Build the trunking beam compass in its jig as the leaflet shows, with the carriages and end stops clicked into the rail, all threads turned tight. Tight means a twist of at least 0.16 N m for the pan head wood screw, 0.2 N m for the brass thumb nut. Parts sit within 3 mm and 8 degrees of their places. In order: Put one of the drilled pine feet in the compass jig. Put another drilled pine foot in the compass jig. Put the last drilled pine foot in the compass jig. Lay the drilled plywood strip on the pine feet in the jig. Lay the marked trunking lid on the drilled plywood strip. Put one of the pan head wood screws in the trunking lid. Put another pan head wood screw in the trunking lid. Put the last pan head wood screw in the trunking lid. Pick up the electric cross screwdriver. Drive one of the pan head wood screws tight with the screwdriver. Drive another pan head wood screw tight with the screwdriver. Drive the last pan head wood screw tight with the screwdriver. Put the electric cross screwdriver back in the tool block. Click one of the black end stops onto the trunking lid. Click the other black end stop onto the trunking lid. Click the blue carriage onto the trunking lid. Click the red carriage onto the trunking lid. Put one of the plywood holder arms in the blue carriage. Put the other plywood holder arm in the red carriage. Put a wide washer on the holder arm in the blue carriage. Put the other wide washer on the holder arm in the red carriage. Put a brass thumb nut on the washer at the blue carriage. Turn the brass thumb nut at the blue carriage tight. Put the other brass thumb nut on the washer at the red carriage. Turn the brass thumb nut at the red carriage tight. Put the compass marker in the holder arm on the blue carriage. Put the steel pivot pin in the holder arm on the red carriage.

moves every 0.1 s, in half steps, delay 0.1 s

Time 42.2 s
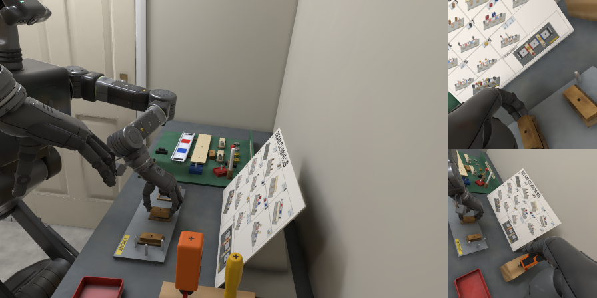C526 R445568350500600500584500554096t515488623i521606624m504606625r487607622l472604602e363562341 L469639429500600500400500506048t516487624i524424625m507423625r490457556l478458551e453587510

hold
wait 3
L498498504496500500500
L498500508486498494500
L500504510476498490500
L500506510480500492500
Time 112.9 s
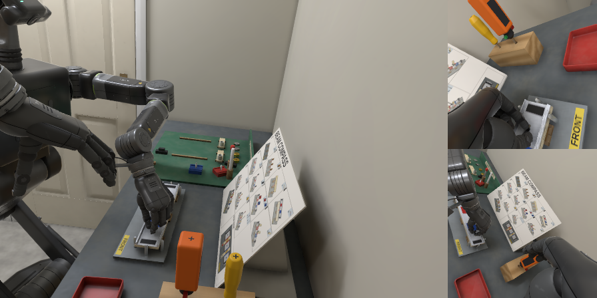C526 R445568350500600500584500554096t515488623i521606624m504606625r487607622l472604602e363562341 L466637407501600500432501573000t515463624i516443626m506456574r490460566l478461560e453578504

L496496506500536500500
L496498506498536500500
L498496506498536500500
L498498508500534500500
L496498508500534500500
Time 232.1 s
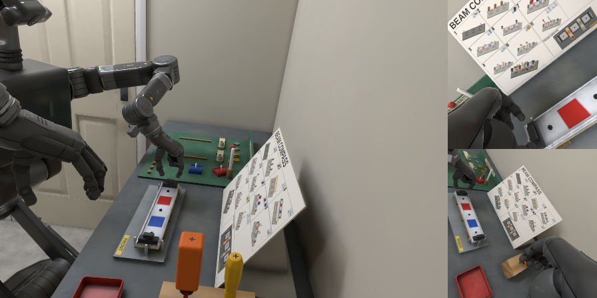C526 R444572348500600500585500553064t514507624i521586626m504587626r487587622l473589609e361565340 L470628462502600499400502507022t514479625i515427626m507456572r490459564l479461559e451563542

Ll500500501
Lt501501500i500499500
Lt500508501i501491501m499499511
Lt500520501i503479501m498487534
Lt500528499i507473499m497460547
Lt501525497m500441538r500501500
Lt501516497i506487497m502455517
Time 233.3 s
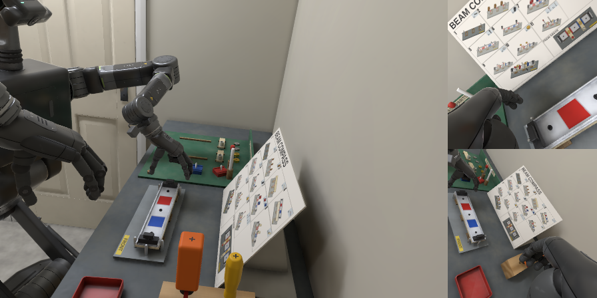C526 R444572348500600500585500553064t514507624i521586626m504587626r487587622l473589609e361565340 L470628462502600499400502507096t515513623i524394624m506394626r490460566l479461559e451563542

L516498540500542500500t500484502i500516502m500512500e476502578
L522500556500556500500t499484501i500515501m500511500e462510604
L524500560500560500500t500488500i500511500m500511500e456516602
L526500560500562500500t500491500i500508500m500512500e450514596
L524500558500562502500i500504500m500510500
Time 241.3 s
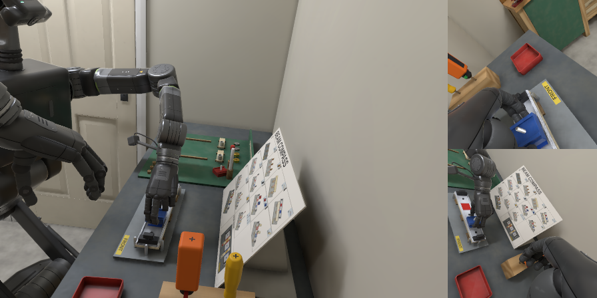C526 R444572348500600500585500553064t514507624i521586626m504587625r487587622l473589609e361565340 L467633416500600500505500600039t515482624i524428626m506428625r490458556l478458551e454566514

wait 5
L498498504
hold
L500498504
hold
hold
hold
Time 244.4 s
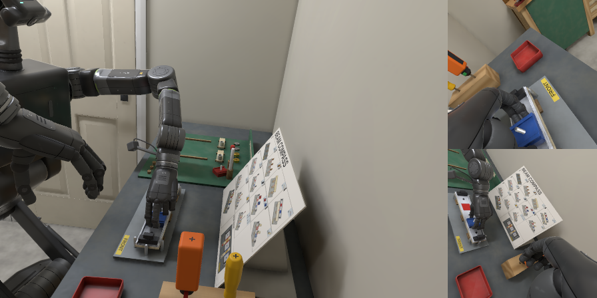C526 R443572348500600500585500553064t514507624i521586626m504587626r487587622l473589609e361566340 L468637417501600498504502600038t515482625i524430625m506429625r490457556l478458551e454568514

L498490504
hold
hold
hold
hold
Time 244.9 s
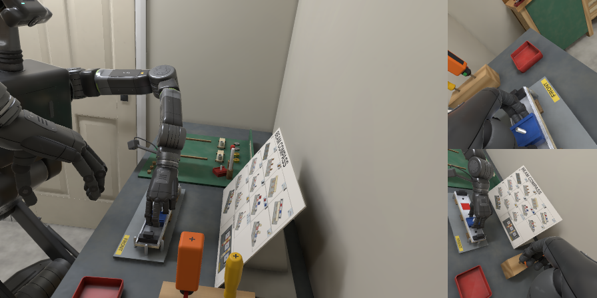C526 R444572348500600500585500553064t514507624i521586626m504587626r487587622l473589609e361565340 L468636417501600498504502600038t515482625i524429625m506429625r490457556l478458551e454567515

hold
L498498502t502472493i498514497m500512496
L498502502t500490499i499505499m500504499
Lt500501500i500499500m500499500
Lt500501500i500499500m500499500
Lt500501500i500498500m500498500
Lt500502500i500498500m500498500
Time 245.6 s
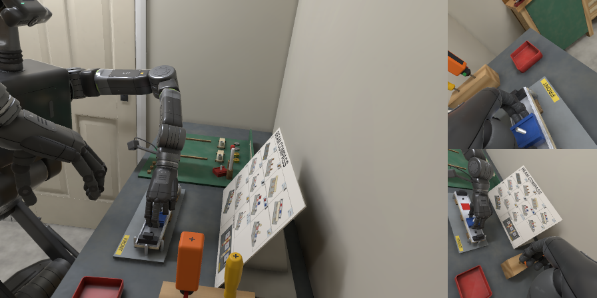C526 R444572348500600500585500553064t514507624i521586626m504587626r487587622l473589609e361565340 L468636417501600498504502600042t515485625i524427626m506427625r490457556l478458551e454568515

L498496502t500504500i500494500m500495500r500501501l500501501
Lt500505500i500492500m500493500r500502504l500500503
L500494502t500502500i500494500l500501504
L500492502r500501507l501502506
L500476504
L502456508t500499500r500500504l500500502
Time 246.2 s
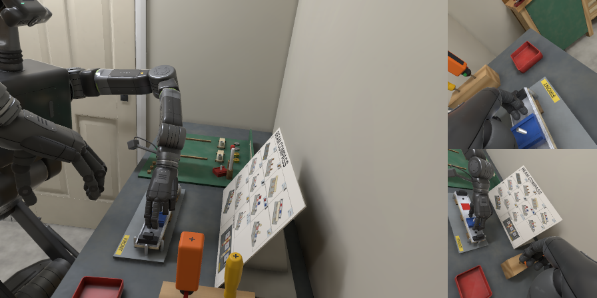C526 R444572348500600500585500553064t514507624i521586626m504587626r487587622l473589609e361565340 L468636417501600498504502600054t515488625i524419626m506419625r490459561l478459555e454567515

L516440526500494498500r500500502l500500502e494460522
L532440548500488494500r500500502
L548458570500484492500l501501502
L558484586502482492500
L564496592502482494500e494494566
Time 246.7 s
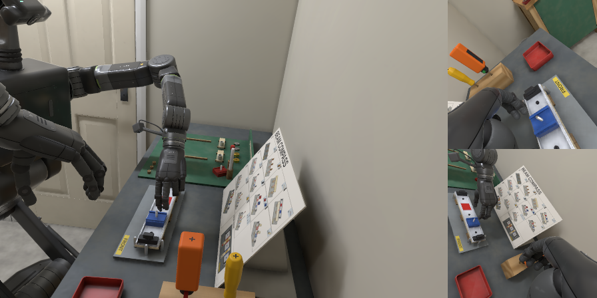C526 R444572348500600500585500553064t514507624i521586626m504587626r487587622l473589609e361565340 L474624425504600498497502600053t515488625i524419626m506419625r490460566l478461559e453559524

L566498592502482492500e492494562
L564498594502482492500e488492562
L558498594502480492500
L552498598502480492500
L546496602504480492500
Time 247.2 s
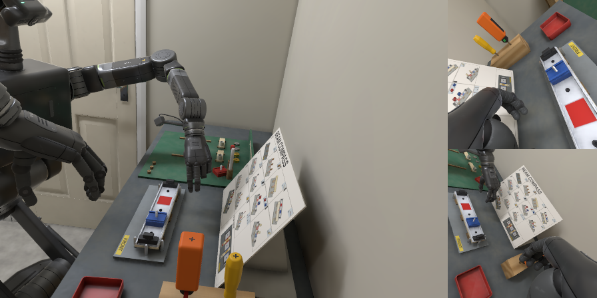C526 R444572348500600500585500553064t514507624i521586626m504587626r487587622l473589609e361566340 L491624448511599501480501598053t515488625i524419626m506419625r490459566l479461560e451558540

L534498608504482492500e474494570
L526498608504482492500e470490568
L522498612504480492500e466494570
L520500610504480492500e466510570
L520502608504482492500e466520568
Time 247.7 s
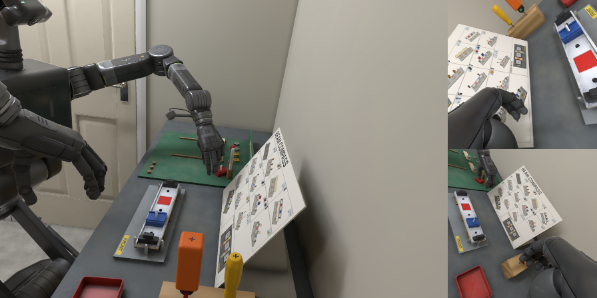C526 R444572348500600500585500553064t514507624i521586626m504587626r487587622l473589609e361566340 L501624478518598507462501593053t515488625i524419626m506419625r490459566l479461560e442557562

L520506602504484494500e468524560
L514522580504484494500e478526542
L510540556504486496500e486532530
L504542526504490496500e498528512
L502536510e502516502
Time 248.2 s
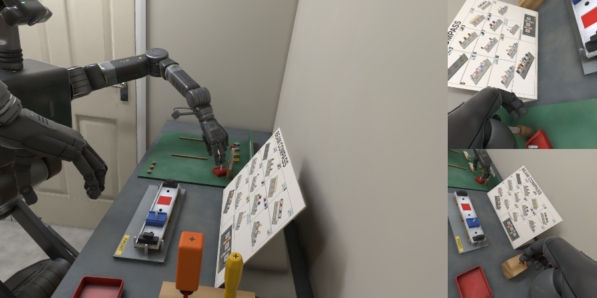C526 R444572349500600500585500553064t514507624i521586626m504587625r487587622l473589609e361565340 L506630499521597512450500587053t515488625i524419626m506419625r490459566l479461560e437565573

L498518500
hold
hold
L498498500
hold
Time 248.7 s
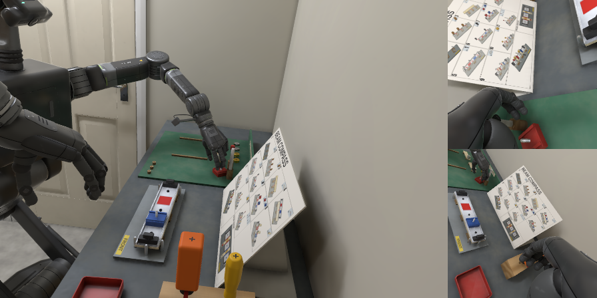C526 R444572348500600500585500553064t514507624i521586626m504587626r487587622l473589609e361565340 L506633499522597513449500586053t515488625i524419626m506419625r490459566l479461560e437565573

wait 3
L498498500
hold
hold
L498498500
hold
hold
L502512504
L506526506
L510534508
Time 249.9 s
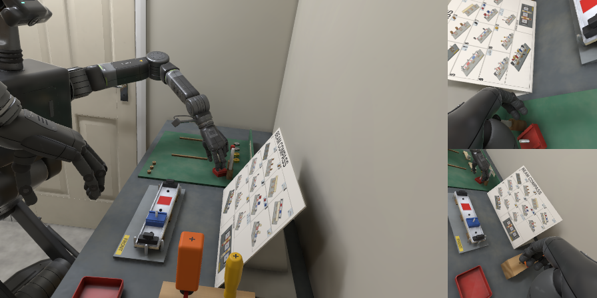C526 R444572348500600500585500553064t514507624i521586626m504587626r487587622l473589609e361565340 L506635499522597513449500586053t515488625i524419626m506419625r490459566l479461560e438565572

L512532508500498498500
L510528508
L506522508
L502512506
hold
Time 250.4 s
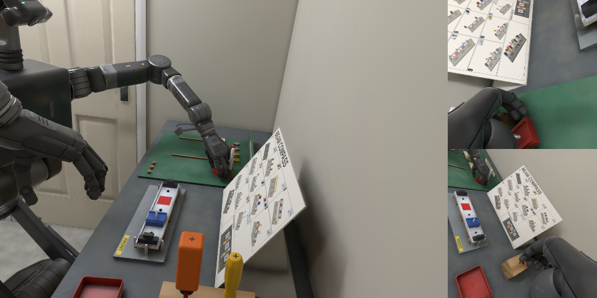C526 R444572348500600500585500553064t514507624i521586626m504587626r487587622l473589609e361565340 L509643500522596514448500586053t515488625i524419626m506419625r490459566l479461560e439569571

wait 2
Lt500495500i500505500m500505500
L500498500
Li500506500m500505500
Lt500496500i500506500m500505500
Lt500495500i500506500m500505500
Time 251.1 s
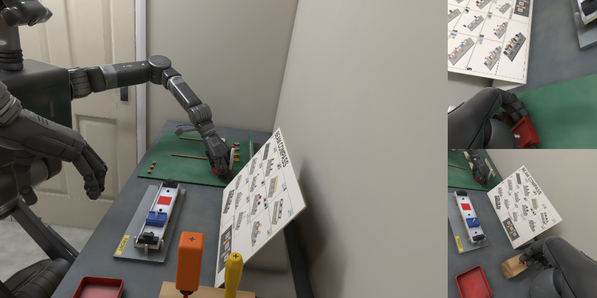C526 R444572348500600500585500553064t514507624i521586626m504587626r487587622l473589609e361565340 L509643501523596514448500586044t515483625i524424626m506424625r490459566l479461560e439569571

Lt500500499i500503500m500505500
Lt500496499i499502499m500501499
Lt501491498i499504499m500502499r500500498l500500498
Lt501487498i499505499m500502499r500500497
Lm500503499l501500497
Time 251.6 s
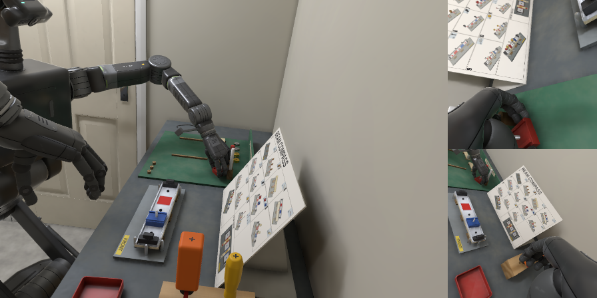C526 R444572348500600500585500553064t514507624i521586626m504587626r487587622l473589609e361565340 L509643501523596514448500586041t515483624i524427625m506427625r490459566l479461559e439569571

L492496498i500506499m500504499r500500497
L480492490m500505499r500500497l501499497
L470492484r500500497
L464494480r500500497l500500498
L464498480r500500497l500500498
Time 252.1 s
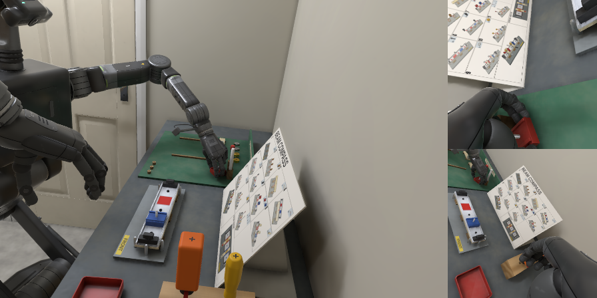C526 R444572349500600500585500553064t514507624i521586626m504587626r487587622l473589609e361565340 L506642499523596514448500586040t515482624i524427626m506427625r490460561l479460555e439569572

L468502480e500494500
L476502486r500499497l500499498
hold
L496498500
Lr499499499l500499499
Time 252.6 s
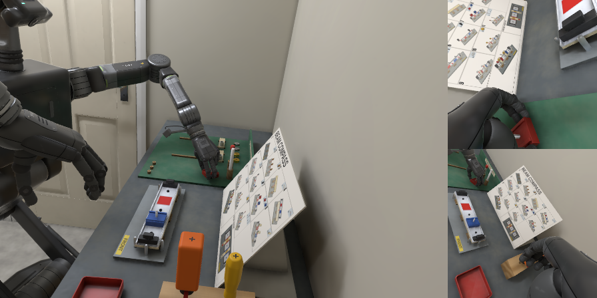C526 R444572348500600500585500553064t514507624i521586626m504587626r487587622l473589609e361566340 L499643495523596514448500586040t515482624i524427626m506427625r491459557l479459552e439568572

hold
Lt500492499i499505499m500504499
L498498500498502500500t500497500i500502500m500501500r501500500
Lt500501500i500499500m500499500l500501501
L498496502t500501500i500498500m500498500
Lt500502500i500498500m500498500
L500494502t500502500i500497500m500497500
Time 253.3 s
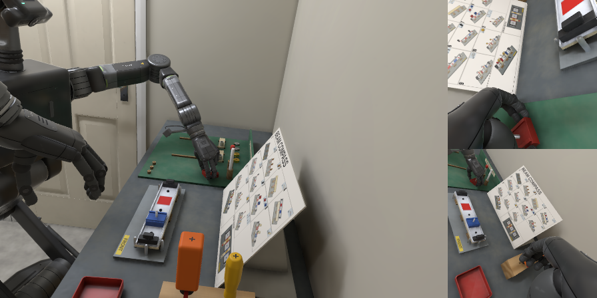C526 R444572348500600500585500553064t514507624i521586626m504587625r487587622l473589609e361566340 L499643495523597513449501586043t515483624i524426626m506425625r491458557l478459552e438568572

L500496502500500502500t500505500i500493500m500494500r500501502l501500501
L506496506494500514500t500503500r500503503l500500503
L514498510486500524500r499501506l500501503
L522498514480500530500r499500504
L520500514480500530500r499500503l500500502
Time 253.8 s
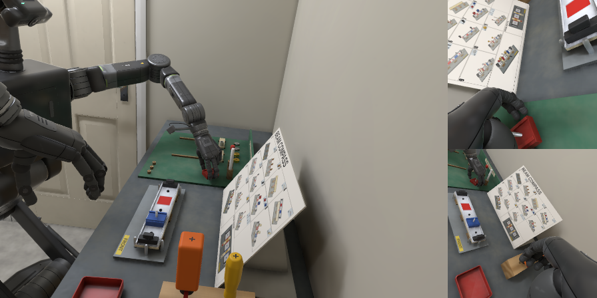C526 R444572348500600500585500553064t514507624i521586626m504587626r487587622l473589609e361566340 L501642496514599509449500586053t515487624i524419626m506419625r491461560l478460555e439568572

L512498508486500520500r500500502l500500502
Lr500500502
Li499500500r500500502l500500502
Lr500500502
L498498502
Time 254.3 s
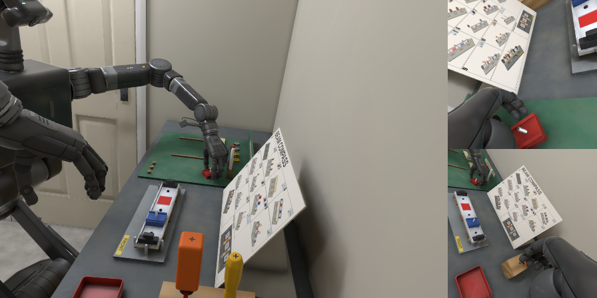C526 R444572349500600500585500553064t514507624i521586626m504587625r487587622l473589609e361566340 L503643497500600499449501586054t515487624i524418626m506419625r490460564l478460557e440572571

Ll501500501
Ll501501501
hold
hold
L496500502
L496502502502502498500
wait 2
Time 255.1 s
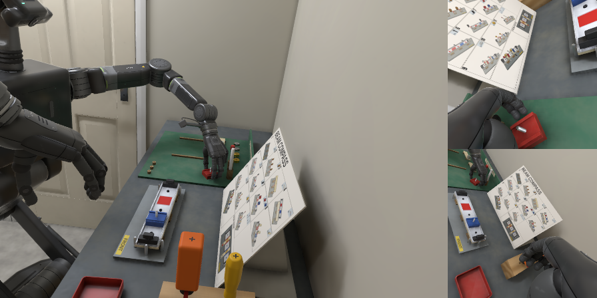C526 R444572348500600500585500553064t514507624i521586626m504587626r487587622l473589609e361566340 L503643497500600500449500586054t515487624i523418626m506419625r490460566l479461559e439572571

hold
Lt500495500i500505500m500505500
hold
Lt500495500i500505500m500505500
Lt500496500i500505500m500505500
Lt500496500i500505500m500505500
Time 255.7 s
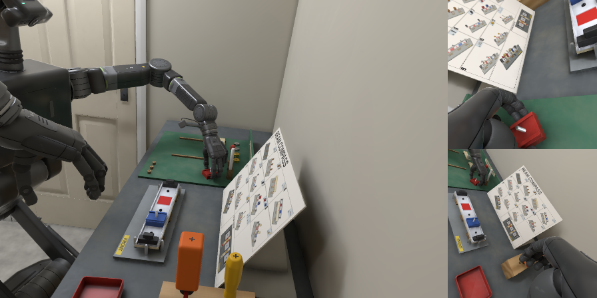C526 R444572348500600500585500553064t514507624i521586626m504587626r487587622l473589609e361566340 L503643497501600500450500586045t515483624i523423626m506424625r490460566l479461559e439572571

Lt500501500i500506500m500502500
Lt500497499i500502499
Lt501489499i500504499m500504499r500499498l500500499
Lt502481497i500506499m500507498r500500497l501500497
Li499508499m500508498
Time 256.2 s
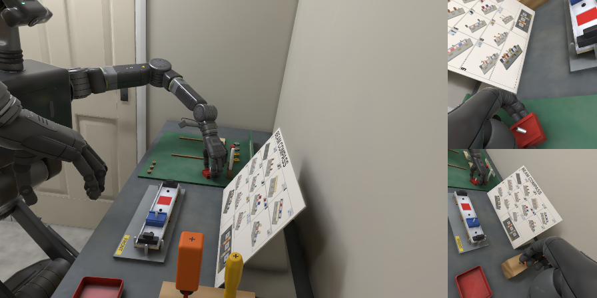C526 R444572348500600500585500553064t514507624i521586626m504587626r487587622l473589609e361566340 L503643497501600500450500586041t515482624i524427625m506426626r490460565l479461559e439572571

L498494500t501482496i499510498m500510497r500500497l501499497
L498490500r500500497
L498476500i499510498l500500498
L498460502r500500497l500500498e496480502
L496440490500506500500
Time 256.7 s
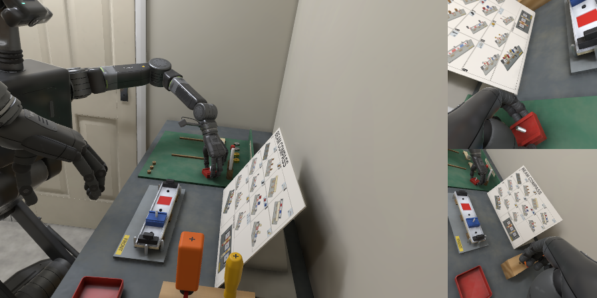C526 R444572348500600500585500553064t514507624i521586626m504587626r487587622l473589609e361565340 L503640497501600500450500586039t515481624i524427625m507427625r490460560l479460555e439571572

L492426472500514500500r500499497l500499498
L486436446500522500500
L480456418500524500500
L472482400500526502500r499499499l500499499e536486440
L470494392500524502500e536486432
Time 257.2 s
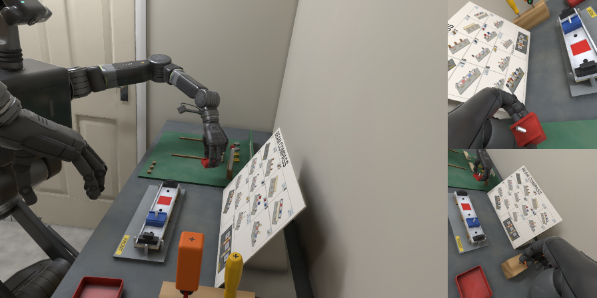C526 R444572349500600500585500553064t514507624i521586626m504587626r487587622l473589609e361565340 L500627487501600500461500592039t515481624i524427625m507427625r490459557l479459552e442567567

L464496400500524500500
L452496402498524500500t502482496r500499499l500499499
L440498412498524500500
L430498418500524500500e516494454
L424498426500524500500e514490454
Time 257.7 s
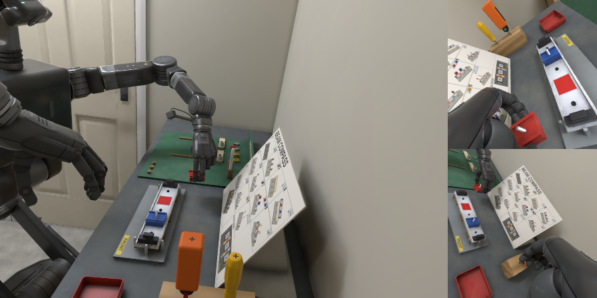C526 R444572348500600500585500553064t514507624i521586626m504587626r487587622l473589609e361565340 L488627459500600500484500599039t515481624i524427625m507427625r490458556l478458551e450565549

L422498430498524500500e512490456
L428506438498522500500e510494460
L442512450500518500500
L458522466500514500500
L478528484498508500500
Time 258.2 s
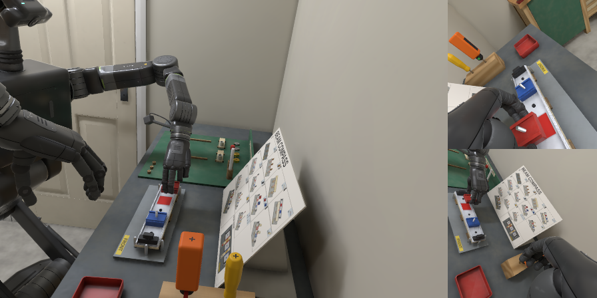C526 R444572348500600500585500553064t514507624i521586626m504587626r487587622l473589609e361566340 L472628444500600500502500600039t515481624i524427625m507427625r490458556l478458551e452563540

L492524498498504500500
hold
hold
L500498502
hold
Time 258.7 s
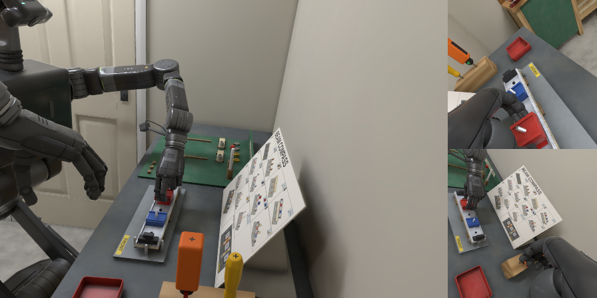C526 R444572348500600500585500553064t514507624i521586626m504587626r487587622l473589609e361566340 L469633441500600500506500600039t515481624i524427625m507427625r490458556l478458551e453566538

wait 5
L498498504
hold
hold
hold
L502500504504500512500t502473493i499514497m499514496r500499500
L504504506506502522500t503466490i498518496m499517494
L504508506504502520500t503466489
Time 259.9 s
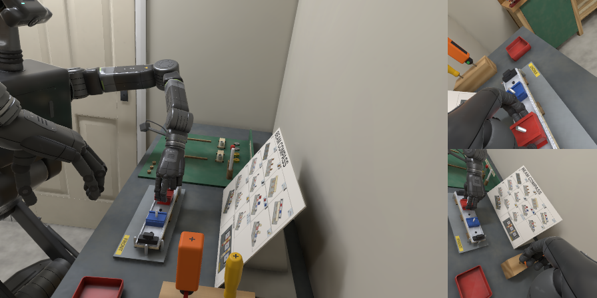C526 R444572348500600500585500553064t514507624i521586626m504587626r487587622l473589609e361566340 L469633442497600501506499600038t515481624i524427625m506427625r490458556l478458551e453567538

L502506504t503465489m499517494
L500502502i498518495
L502500502498500498500
L500500502498500492500
L498502502500500488500
